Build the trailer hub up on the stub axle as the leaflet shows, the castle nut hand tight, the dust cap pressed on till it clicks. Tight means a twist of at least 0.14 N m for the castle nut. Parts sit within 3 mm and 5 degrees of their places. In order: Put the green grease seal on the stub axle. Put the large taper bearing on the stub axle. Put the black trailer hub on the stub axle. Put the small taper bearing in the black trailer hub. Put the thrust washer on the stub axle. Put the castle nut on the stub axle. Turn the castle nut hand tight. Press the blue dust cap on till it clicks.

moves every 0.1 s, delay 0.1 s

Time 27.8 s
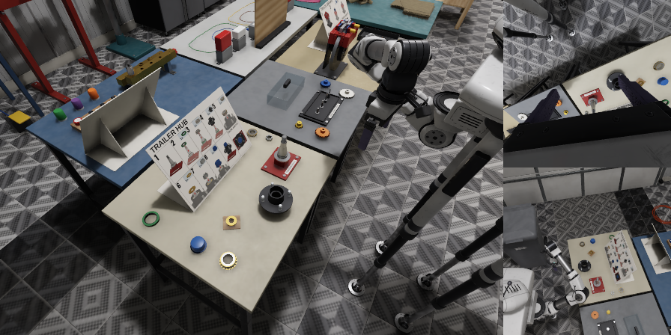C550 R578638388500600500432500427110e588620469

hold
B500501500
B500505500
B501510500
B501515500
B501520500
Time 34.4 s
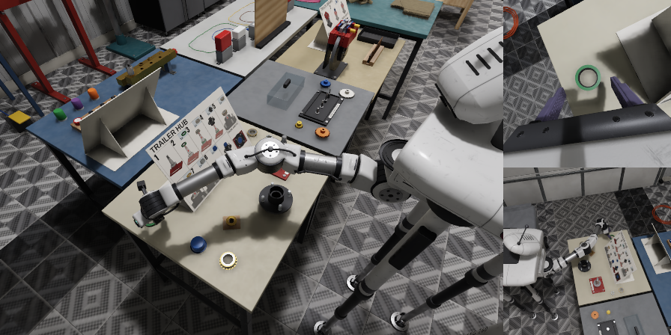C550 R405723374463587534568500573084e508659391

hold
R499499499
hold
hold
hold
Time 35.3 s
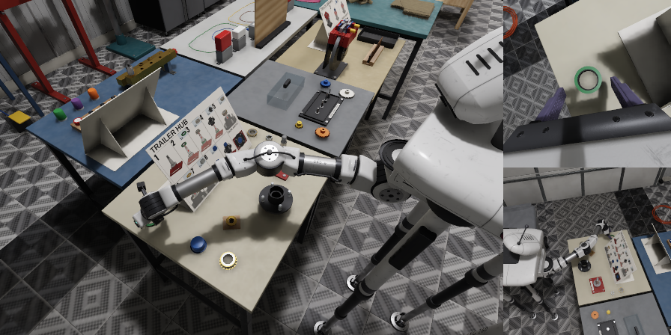C550 R403727376464587534568500573084e508662390

R492523509
R493516507
R496509503
hold
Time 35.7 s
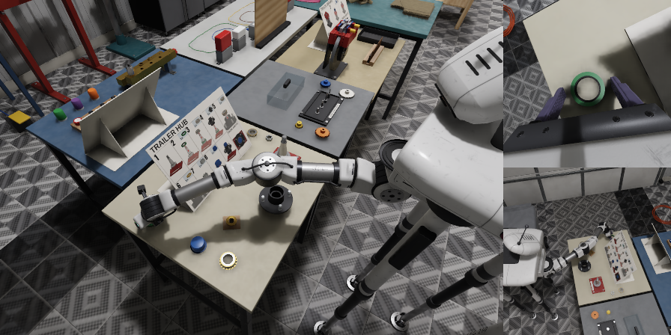C550 R400735379464587534568500573084e507669385

hold
R500500500500500500464
hold
R500500500
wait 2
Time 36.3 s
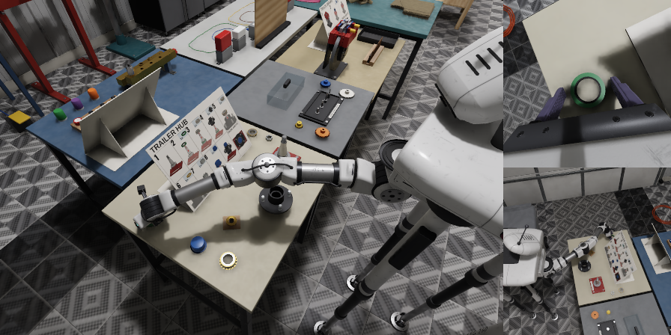C550 R400736379463587534568500573079e507669384

hold
hold
hold
R500499500
R501492500
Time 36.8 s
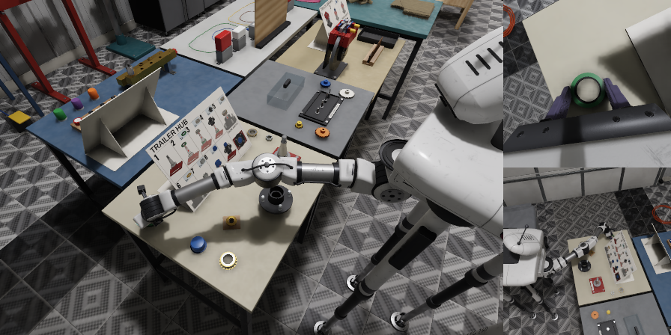C550 R400736379463587534568500573060e507669384

R503482500500501500500
R510470500500503500500
R519462499500505500500
R531459498500508500500
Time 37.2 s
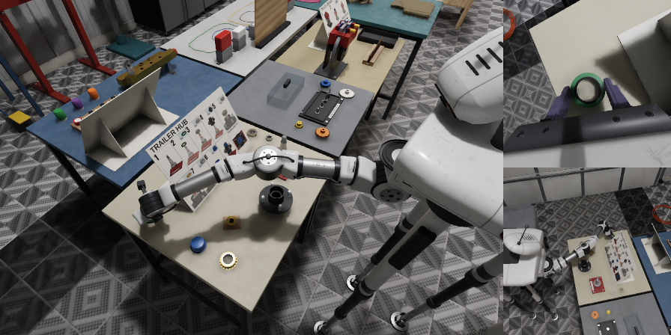C550 R403727379464586535570500571060e507664388

R542459497499511500500
R549463497500513499500
R553468496500514499500
R555472496500514499500
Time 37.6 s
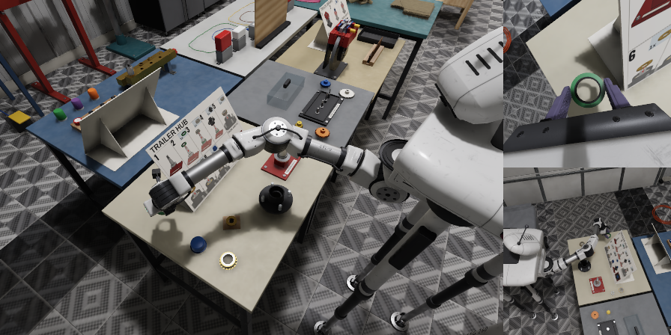C550 R420710378470586540580501559060e513649402

R557474496500515499500
R558477496500516499500
R559479497500516499500
R559480500500516498500
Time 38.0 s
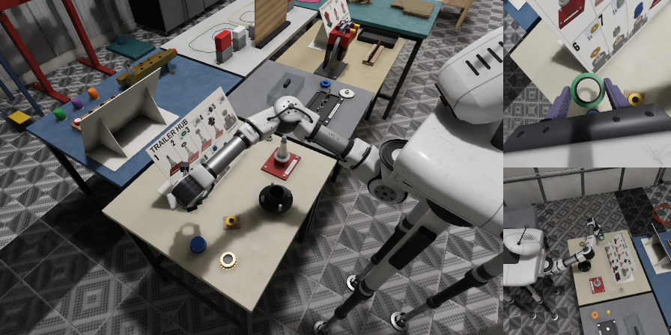C550 R444700377478586546591501541060e520637412

R560481504500517498500
R559482509500518499500
R559483514500519499500
R558485520499519499500
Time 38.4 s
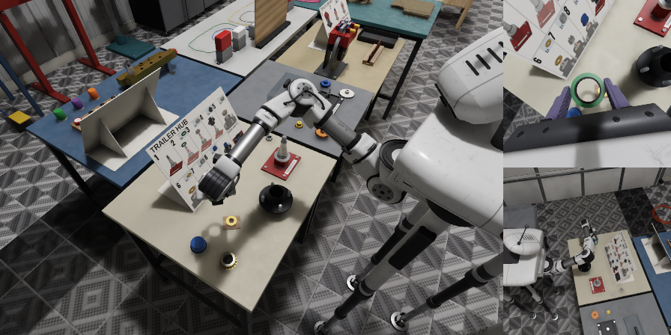C550 R469692380490586550598501518060e529628420

R555486526499519499500e533487527
R552488533500519499500e536489528
R548491538500520499500
R544493543500519499500
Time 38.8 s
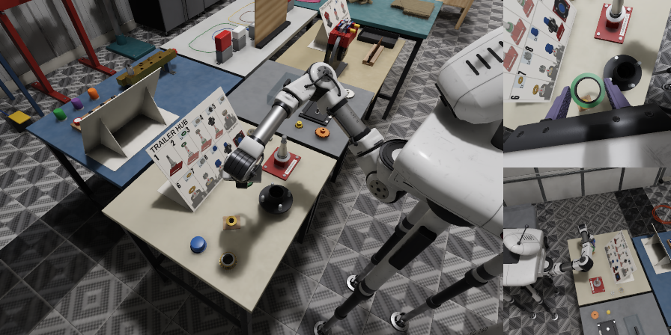C550 R491686392504587550600501491060e543622431

R540495546500518499500
R535497549500518499500
R532498552500517499500e546501522
R530500553500517500500e546504520
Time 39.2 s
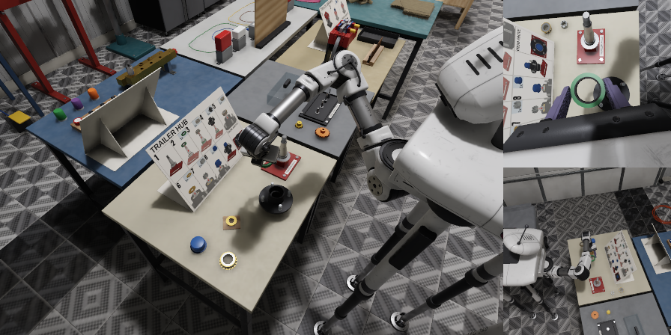C550 R507684412517587547594500465060e563618442

R530501553500516500500e545504516
R529503552500516500500e542503512
R528505550500516500500e538505510
R525508544501514500500
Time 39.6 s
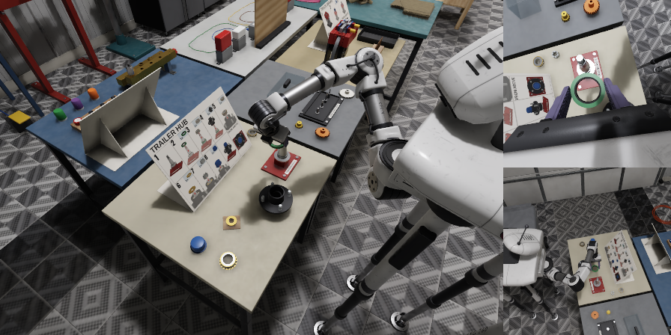C550 R518685432527587542584500446060e582620449

R520511536501511499500
R513512524500507499500
R507512513500504500500
R503508506
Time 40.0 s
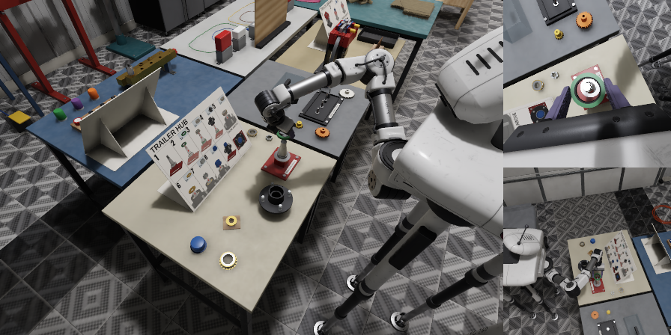C550 R527690448534587536574499432060e592623452

hold
hold
hold
R499506500
R499514500
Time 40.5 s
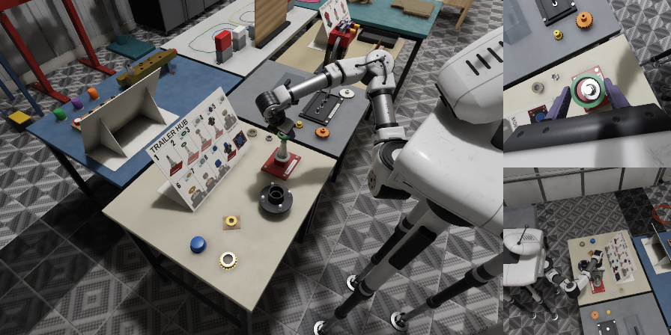C550 R527691449534587537573500432060e593623453

R499523501
R499529501
R500533500
R500534500
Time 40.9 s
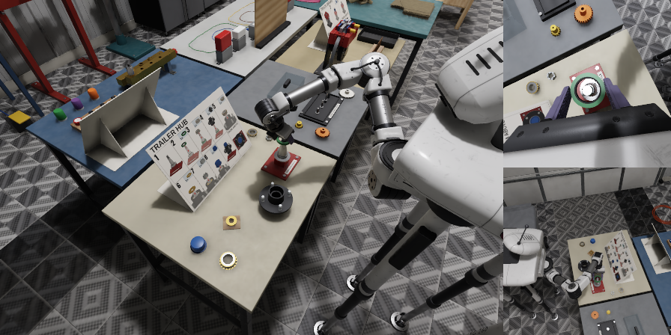C550 R527698449534586537573500432060e591627454

R500533500e494520508
R500531500
R500526500
R500520500
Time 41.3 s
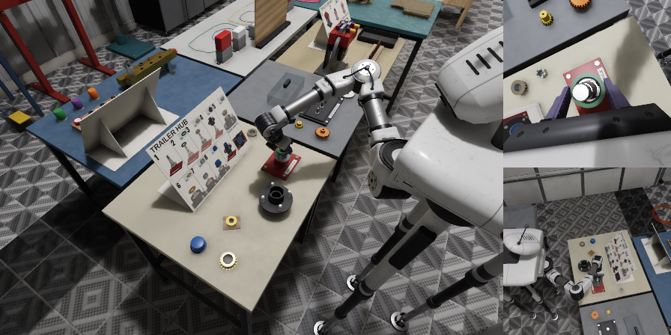C550 R527713449534587537573500432060e588635457

R500514500
R500511500500500500516
hold
hold
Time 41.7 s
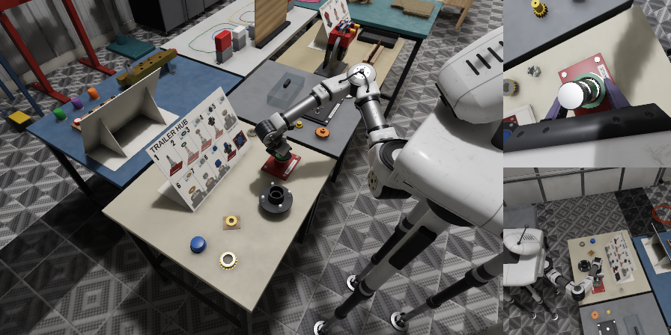C550 R527721449534586537573500432060e586639459

R500501500
hold
hold
hold
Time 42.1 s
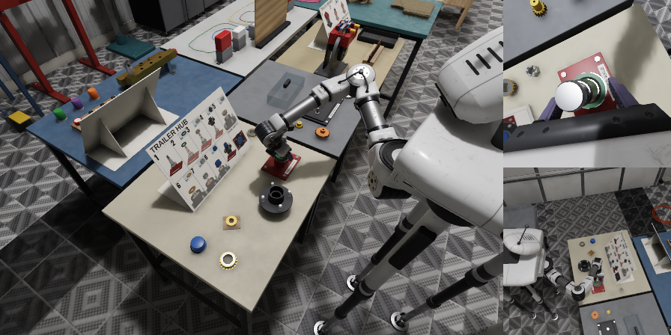C550 R527722449534586537573500432076e586639459

hold
R497493496
R493485491500499501500
R486477483499495501500
R481473474498491501500
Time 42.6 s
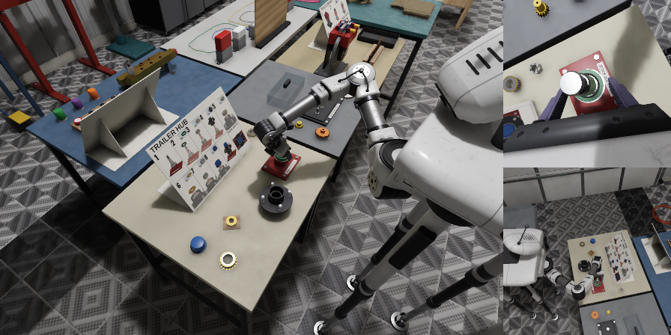C550 R525718446533587537574500433076e585637458

R476473463497485502500
R473477455495479503500
R471483449494475503500
R471488446493472503500
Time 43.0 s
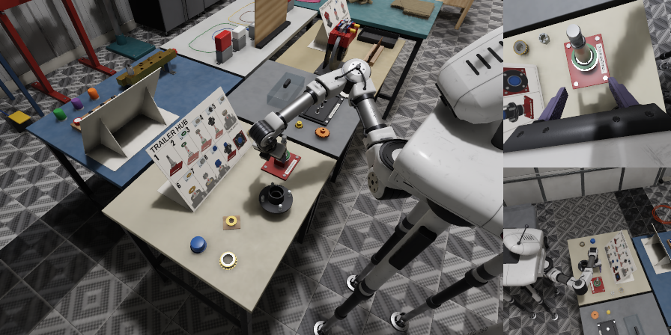C550 R515707430520590539588500453076e578632455

R471493444492470503500e471507494
R472497443491469502500e469511494
R472500443491468501500e466512491
R472501442491468500500e464512488
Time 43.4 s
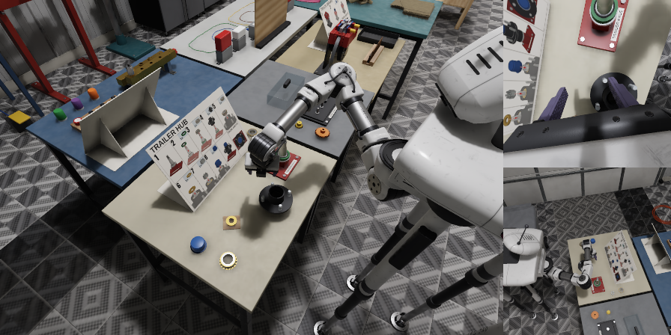C550 R503704406502594533600500496076e566634452

R473503442492469499500e462514486
R474504442492469498500
R474506442492469497500
R474508442492469496500
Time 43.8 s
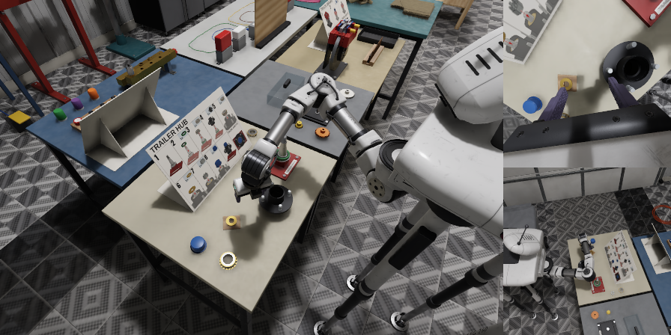C550 R492705381492598520591499542076e550639445

R475511443492469495500
R476513443493469495500
R478516446494470495500
R480519450495473495500
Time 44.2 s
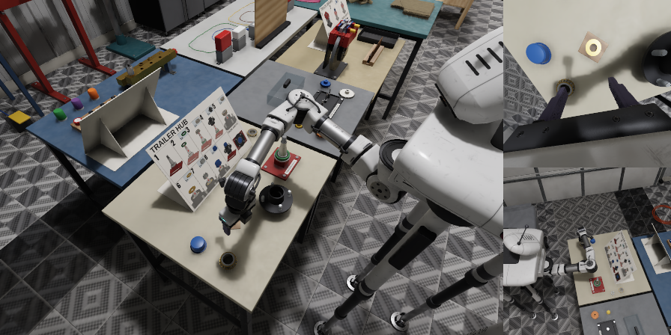C550 R482710356494600506563499578076e532647434

R483522460496478495500
R487523470498483496500
R492522483499490498500
R496518492499496500500
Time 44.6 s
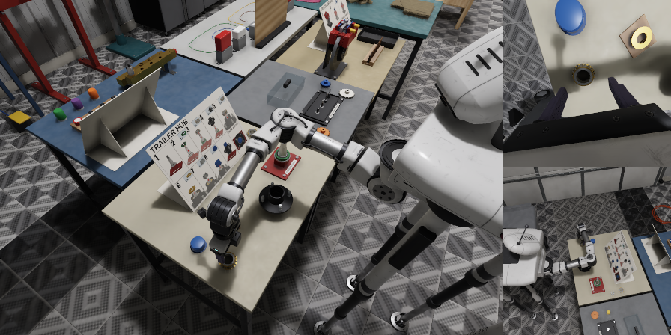C550 R476718341500600501539499592076e520655420

R498510498499499500500
R500503500
R500500500
hold
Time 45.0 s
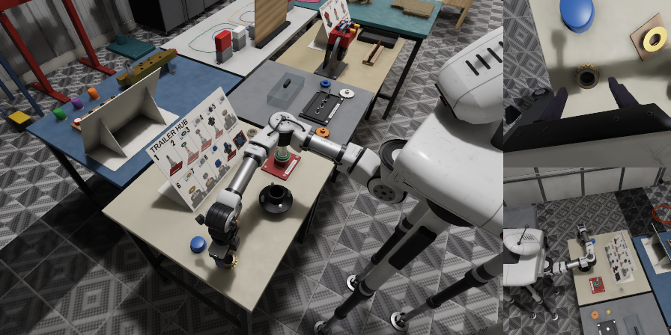C550 R475723339500600500535500594076e519658419

R500501500
R501506500e500506501
R501512500500500500491e499510500
R502519499
R502523499
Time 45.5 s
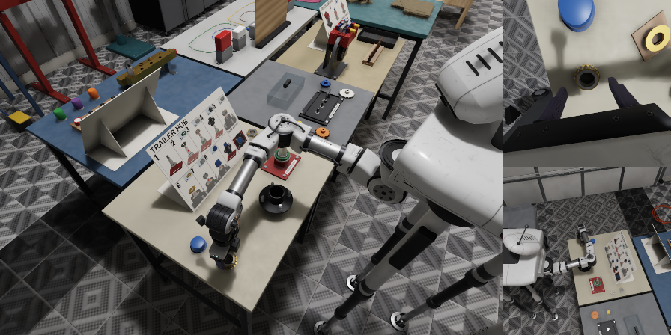C550 R475726339500600500535500594076e519660419

R501521499
R500514500
R500507500
hold
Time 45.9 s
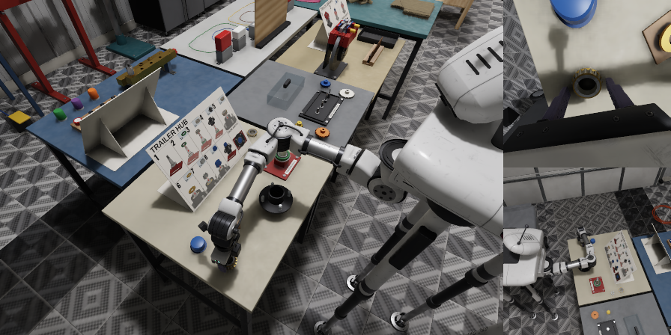C550 R476734339500600500535500594067e519664419

hold
R500500500500500500486
hold
hold
hold
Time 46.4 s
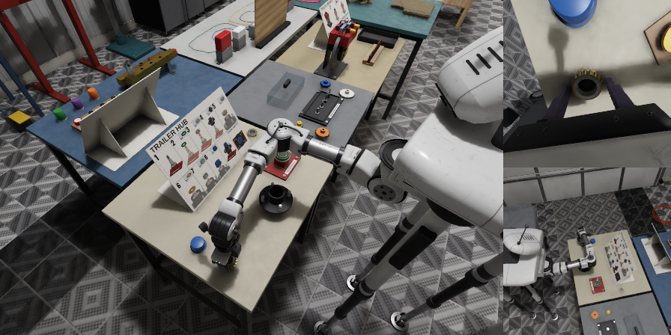C550 R476734339500600500535500594060e519664419

hold
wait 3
R500501500500492500500
R500502500500484500500
R500503500500480500500
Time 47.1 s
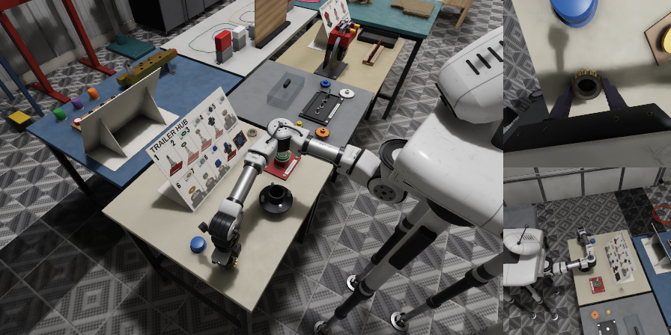C550 R476734339500600500531500595054e519664419

R500505500500479500500
R500505500500479500500
R500506500500480500500
R501506500500480500497
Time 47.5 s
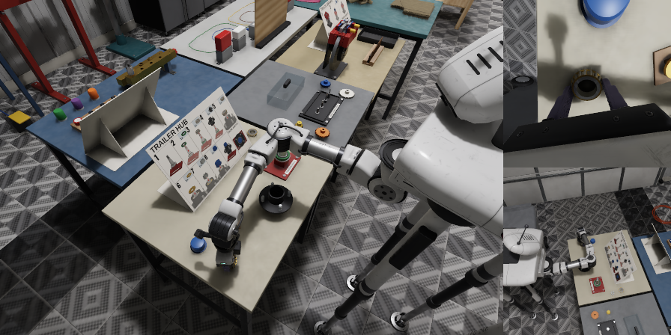C550 R476735339500600500502500600056e519664419

R501506500500482500500
R500507500501494499500
R500508500500507499490
R500507501500509500500
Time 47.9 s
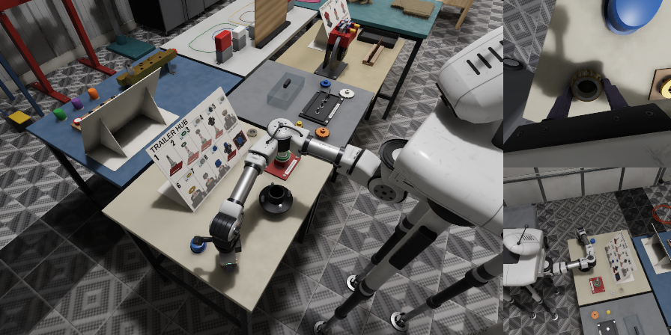C550 R476736339500600500481500598057e518665418

R501507501
hold
hold
R501499502
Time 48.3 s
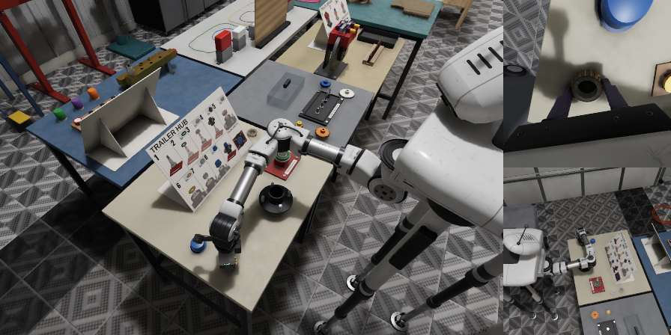C550 R476736338499600500488500599056e518665418

R502489503
R504473507500499499500
R507460513500496500490
R511455524500493500500
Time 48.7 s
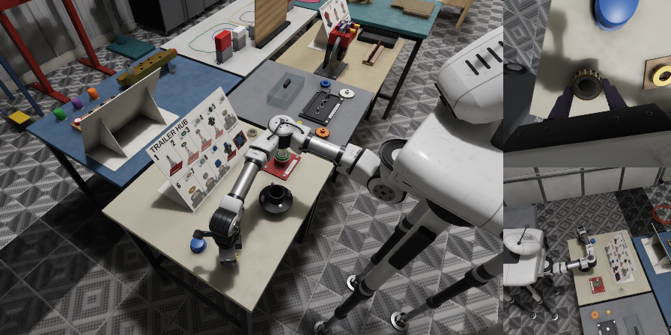C550 R477728341500600500488500599054e519662420

R515457532500490500500
R519461540500488500500e530485534
R522466544500487500500
R523472548500486499497
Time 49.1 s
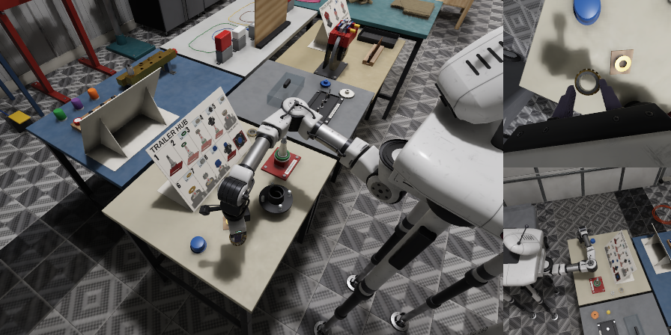C550 R482713353499600500475500597045e529653431

R522477546501486499500
R514487529
R505496510500497499500
hold
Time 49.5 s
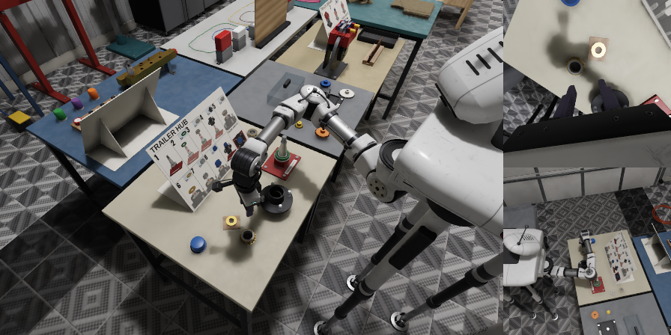C550 R491703370499600500459500591042e543650444

hold
R500501500500500500503
hold
R500500500500500500536
R500501498500504500500
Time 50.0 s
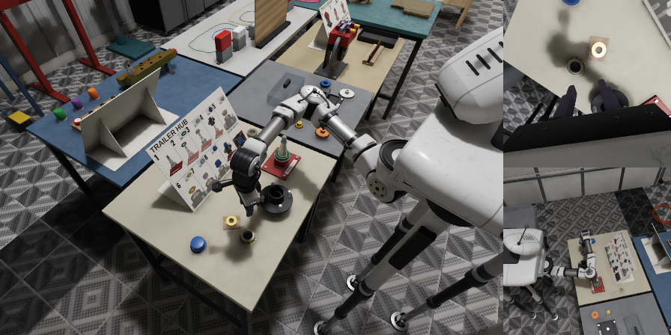C550 R490703370500600500458500591042e543650444

R500503496500509500500
R501507493500517500500
R501511490500525500500
R501517488500531500500
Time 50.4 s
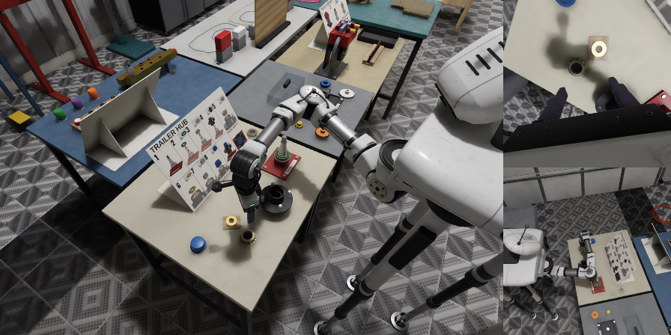C550 R491705368500600500471500596078e542650443

R501523486500535500500
R501527487500533500500
R501528489500527500500
R501526493500518501500e493512496
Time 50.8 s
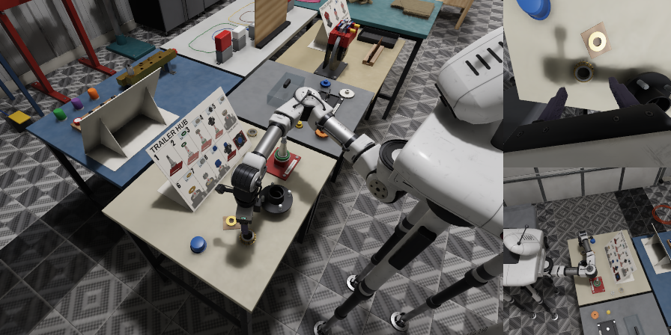C550 R491714363500600500518500598078e539650440

R501521496500510501500
R500513498
R500505500
hold
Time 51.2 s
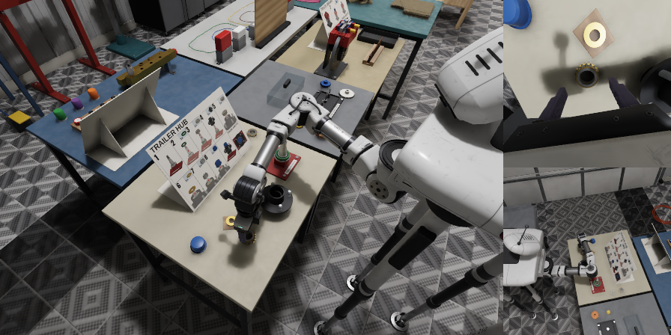C550 R492723361500600500535500594078e537654439

hold
R500506500
R500513499500500500489
R501519499
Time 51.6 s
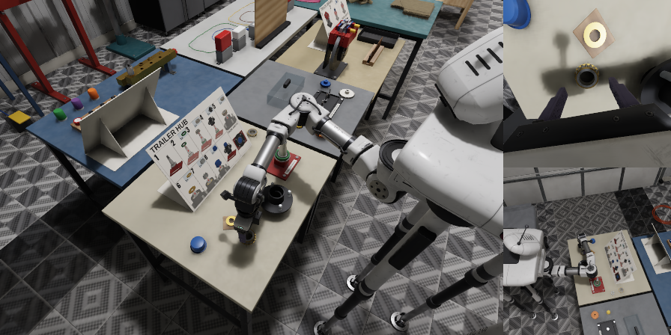C550 R492723361499600500535500594078e537655440

R501522500
R501520500
R500515500
R500508500
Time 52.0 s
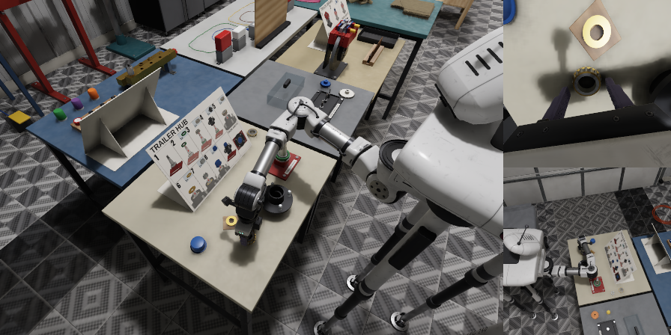C550 R492731361500600500535500594067e536659439

hold
R500500500
R500500500500500500486
hold
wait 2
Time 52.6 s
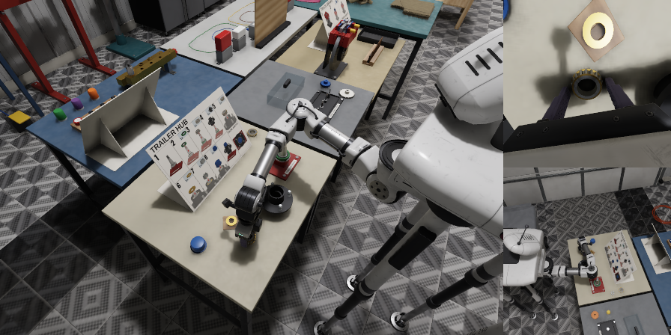C550 R492734361500600500535500594067e536660439

hold
hold
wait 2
R500501500500508500500
R500502500500517500500
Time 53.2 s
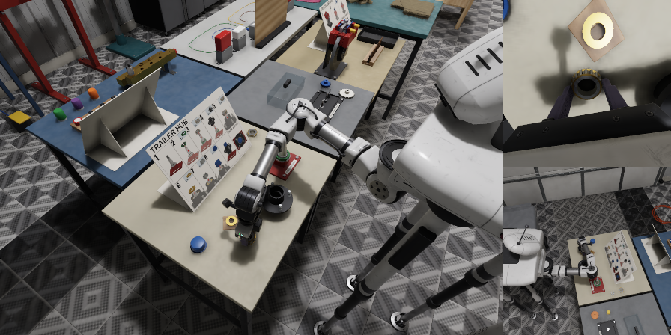C550 R492734361500600500535500594055e536660439

R500503500500520500500
R500504500500520500500
R500505500500521500500
R500506500500521499500
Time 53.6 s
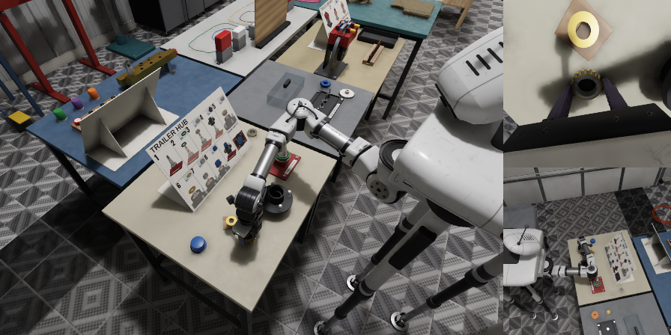C550 R492734360499600500558500582055e535660439

R500506500500521499500
R500507501500518500500
R500507501500505500500
R500508500500492500490
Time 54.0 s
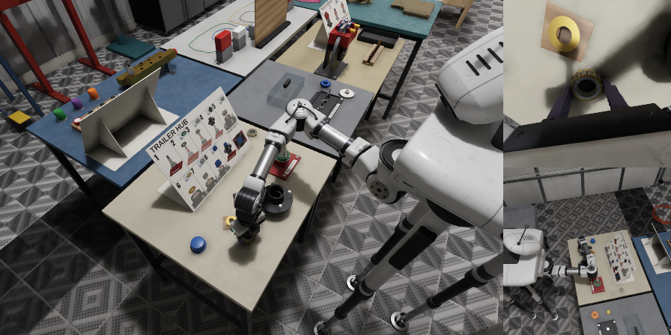C550 R492735360500600500579500562056e535660439

R500507500500491499500
hold
R500506501500498500500
hold
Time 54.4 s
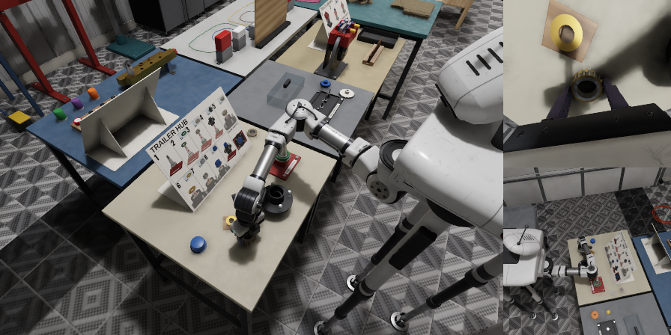C550 R492736360500600500574500567057e535660439

hold
R501497501
R501487502500499500500
R503470506500497500500
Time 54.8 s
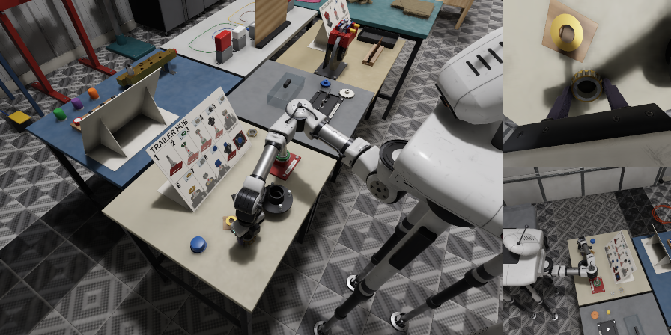C550 R492736361500600500573500568057e535660439

R505458512500494500490e515483511
R509453522500491500500
R513454531500487499500
R511467528500489499500
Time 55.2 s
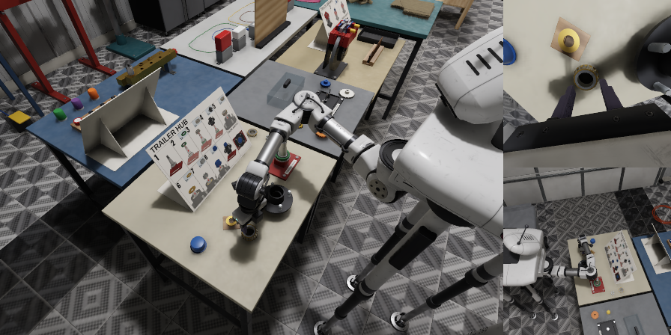C550 R493723364500600500569500572046e542653443

R505486513500494500500
hold
R500501500
hold
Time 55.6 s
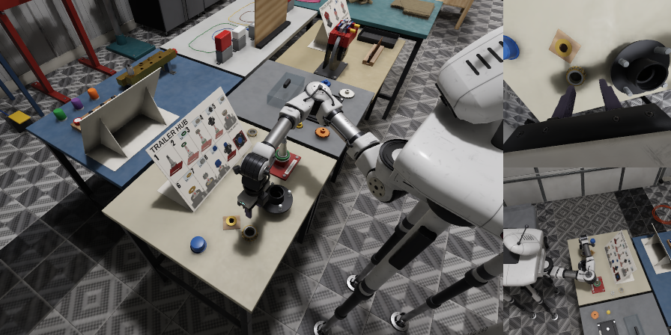C550 R497711373500600500560500580045e549649448

hold
hold
R498501496500497500532
R496502490500494500500
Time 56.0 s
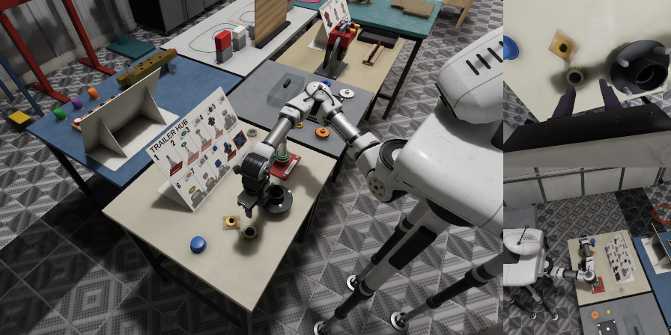C550 R497712373500600500560500580045e549649448

R493506483500490500500
R491511478500486500500
R491517477500485500500
R492520479500487500500
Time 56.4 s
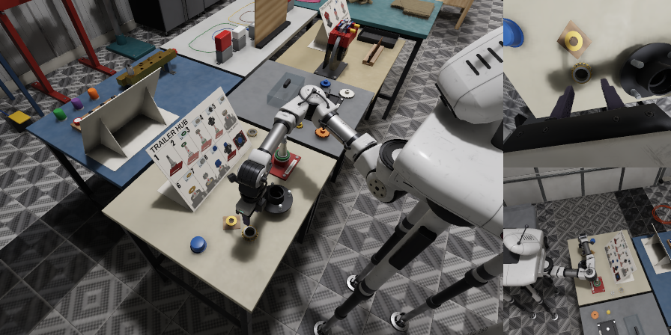C550 R494714367500600500548500588057e543651444

R495520487500491500500
R498516494
R499509498500499500500
hold
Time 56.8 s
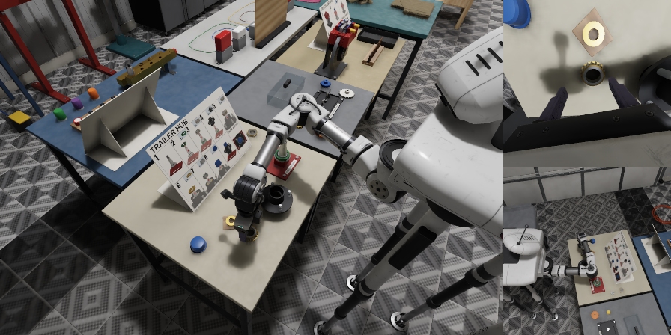C550 R492722361500600500535500594077e537655440

hold
hold
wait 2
R500500501
hold
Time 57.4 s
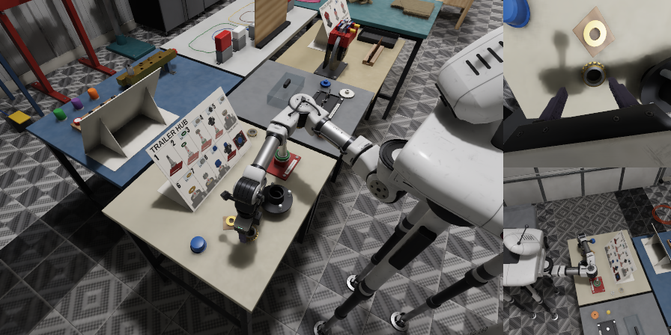C550 R492723360500600500535500594077e536655439

hold
hold
R503505504
R504512507500500500490
R504519508
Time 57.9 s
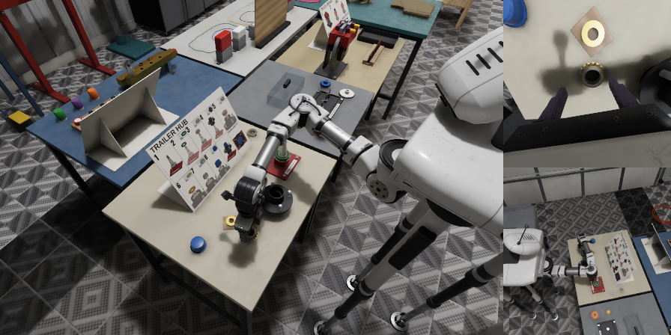C550 R493724362500600500535500594077e537656440

R504523507
R502521505
R501516502
R500508500
